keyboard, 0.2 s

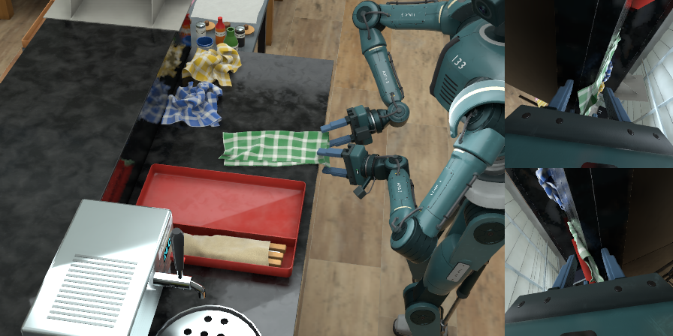R 226 1354 1633, -95 26 -17, 27 96 -4, 46. L 213 1362 1536, -85 27 45, -28 -96 3, 57. Base. Camera 1359, 1 67 74, 100 -1 0

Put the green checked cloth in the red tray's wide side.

R> a1 L> a2 w1
